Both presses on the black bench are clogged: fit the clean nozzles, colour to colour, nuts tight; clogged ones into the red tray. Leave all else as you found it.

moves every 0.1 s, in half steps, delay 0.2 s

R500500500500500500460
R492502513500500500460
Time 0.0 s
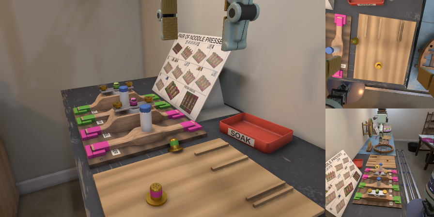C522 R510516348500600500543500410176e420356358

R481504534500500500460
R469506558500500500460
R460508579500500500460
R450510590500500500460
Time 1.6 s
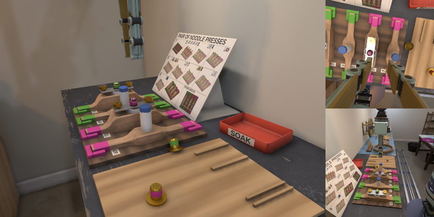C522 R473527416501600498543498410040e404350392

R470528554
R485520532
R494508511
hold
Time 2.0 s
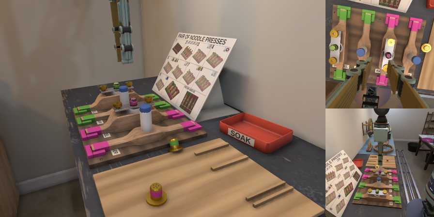C522 R466532429501600498544498410040e405351399

hold
R502502500502502500500
R508506499500510500500
R517512496500524500500
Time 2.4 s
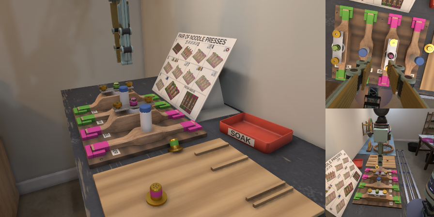C522 R466532429500600500543500410040e405351399

R521514495500544500500
R521512495500562500500
R519512497500572500500
R519514497500574500500
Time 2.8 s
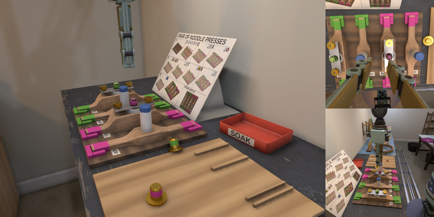C522 R470535428500600500512500401040e409354399

R519514497500574498500
R519514497500574498500
R517516496500574498500
R517516494500574500500
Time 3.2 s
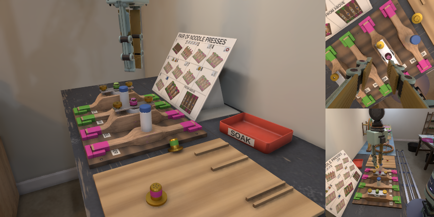C522 R474538427500600500456500410040e414356400

R517516494500574500500
R517516496498574498500
R514518498498574498500
R512518498500574498500
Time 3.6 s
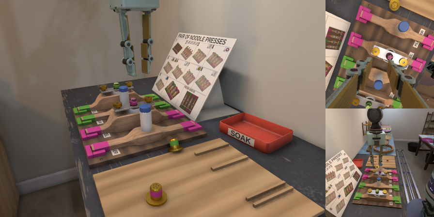C522 R478542426500600500414500449040e419359401

R515518496500576500500
R512518498500576500500
R512520498500574498500
R510522498500574498500
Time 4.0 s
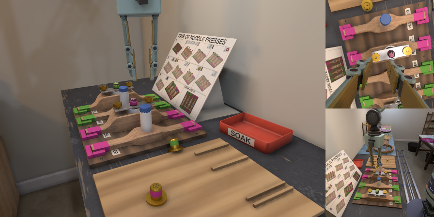C522 R481546426499600500400499505040e423362401

R508522497500570498500
R506522499500564500500
R504522499500548500500
R504522499500530498500
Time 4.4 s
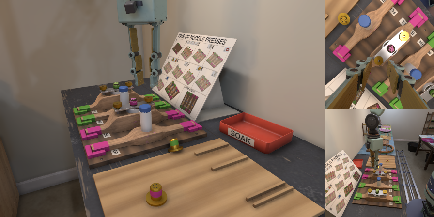C522 R483551425499600500417499556040e428365402

R500514500500514498500
hold
hold
hold
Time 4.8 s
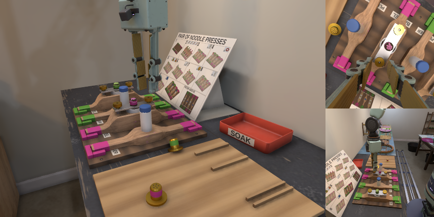C522 R483554425500600500426500567040e430366403

R502520500
R502540500
R502544500
R500532500
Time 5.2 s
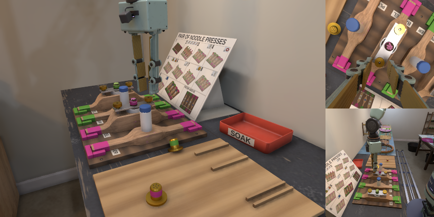C522 R484558425500600500426500567040e433369405

R498516500
R500506500
hold
R500500500500500500476
